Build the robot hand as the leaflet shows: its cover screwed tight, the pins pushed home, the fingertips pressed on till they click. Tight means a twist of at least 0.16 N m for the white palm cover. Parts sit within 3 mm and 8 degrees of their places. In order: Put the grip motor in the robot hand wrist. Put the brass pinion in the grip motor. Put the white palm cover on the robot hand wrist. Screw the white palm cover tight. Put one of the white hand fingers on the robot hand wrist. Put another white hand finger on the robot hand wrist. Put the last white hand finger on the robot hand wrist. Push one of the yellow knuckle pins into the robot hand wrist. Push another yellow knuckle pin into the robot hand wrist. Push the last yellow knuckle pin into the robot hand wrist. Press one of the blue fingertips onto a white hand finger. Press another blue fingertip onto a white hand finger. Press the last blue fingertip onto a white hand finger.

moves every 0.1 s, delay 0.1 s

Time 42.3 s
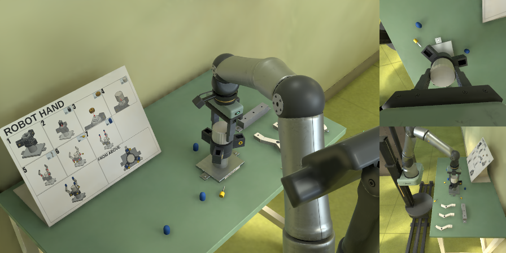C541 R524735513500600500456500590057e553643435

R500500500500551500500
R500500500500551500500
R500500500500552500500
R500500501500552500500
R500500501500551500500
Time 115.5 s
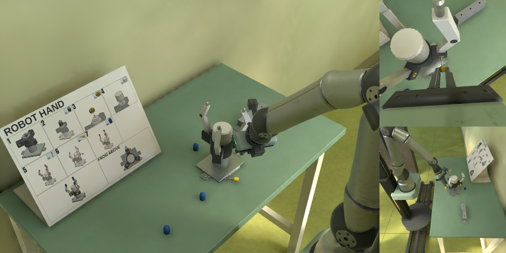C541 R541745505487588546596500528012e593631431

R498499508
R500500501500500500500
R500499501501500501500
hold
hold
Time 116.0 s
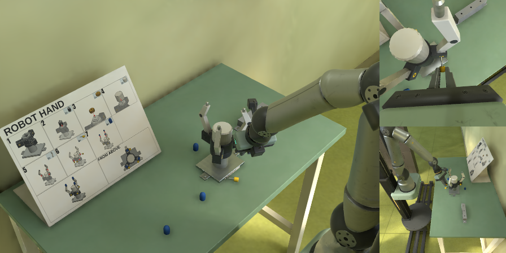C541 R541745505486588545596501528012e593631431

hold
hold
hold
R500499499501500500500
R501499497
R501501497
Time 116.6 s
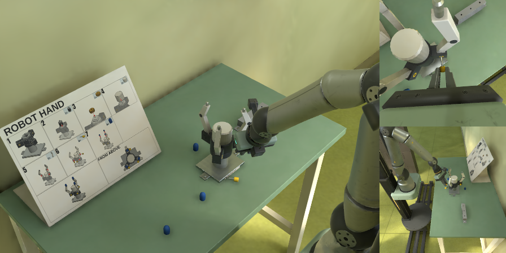C541 R541745505486588546596500528012e594631430

R500502498500500499500
R499502501
R499500503
R499500505
R499500505
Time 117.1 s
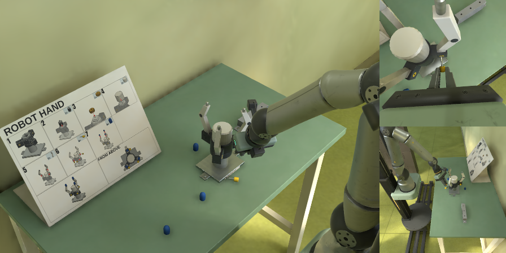C541 R541745505487588546596499528012e593631431

R498500506
R500500501500500500500
hold
hold
hold
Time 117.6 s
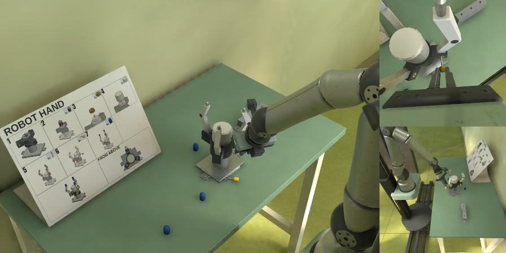C541 R541745505487588546596499528012e593631431

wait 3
R500500499
R501500497
R501499496
R501497498499499501500
R500497501
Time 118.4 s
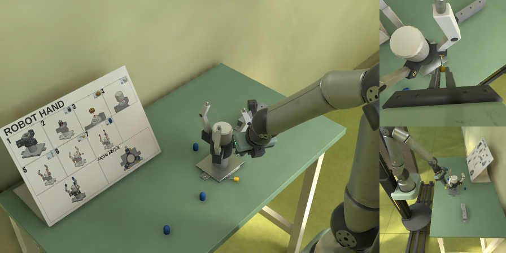C541 R541745504487588545596500528012e594631430

R499499504
R498500505
R498500505
R498500507
R500500501500500500500
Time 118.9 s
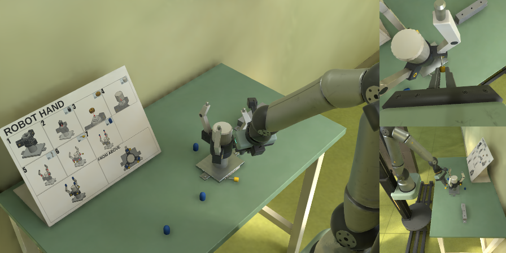C541 R541745506487589544596500529012e593631431

hold
hold
hold
hold
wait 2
R500500499501500500500
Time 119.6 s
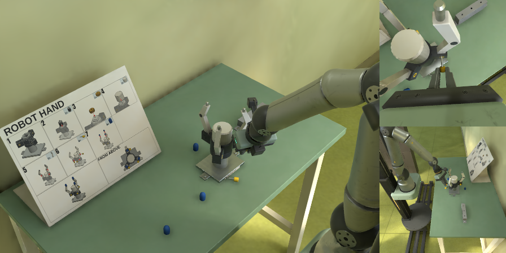C541 R541744506486588545596500529012e594631431

R501500497
R501502496
R500504498
R499505500500501500500
R499503502
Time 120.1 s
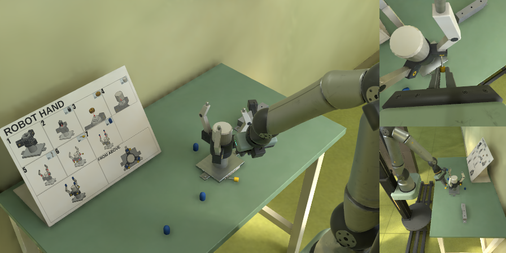C541 R541746505487588546596500528012e593631431

R499501504
R499500506
R499499506501500500500
R498499507
R500500500500500500500
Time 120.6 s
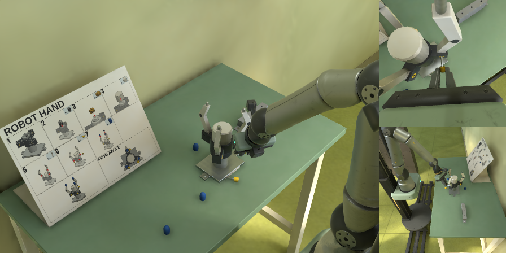C541 R541746506487588545596500528012e592631432

R500499500
hold
hold
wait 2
R500499501
R499499503501500501500
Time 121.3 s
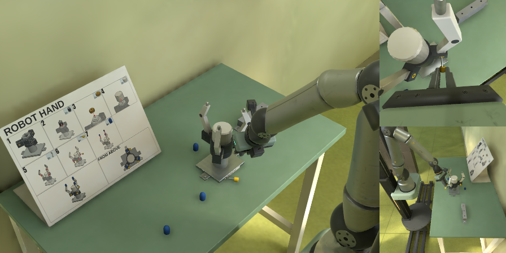C541 R541746506487588545596500528012e592631432

R499499506
R498499508
R497498510
R497497511
R496496513
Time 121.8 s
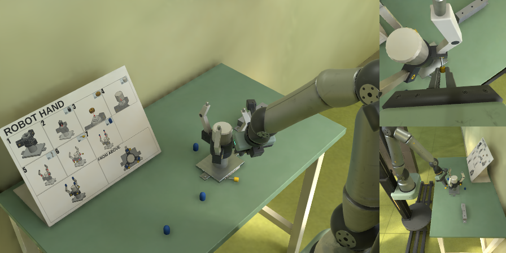C541 R540746508487588545596500528013e591631433

R498499510
R498501506
R498501506
R498500507
R498500507
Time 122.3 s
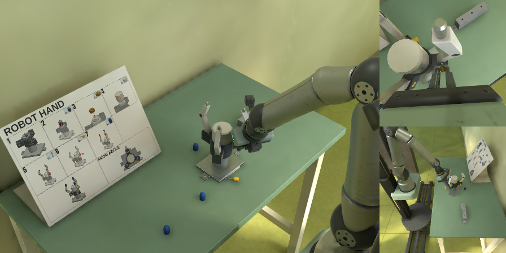C541 R540746511486588546596500528012e589631435

R497500508500500500500
R497500510
R496499511
R496499511
hold
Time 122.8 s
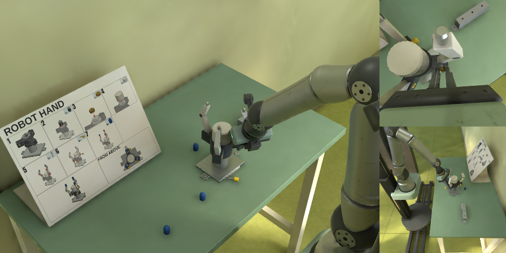C541 R539746512487589544596500528013e588632436

hold
R502499494501500501500
R508499480498501501500
R516502473492502501500
R518502478486504502500
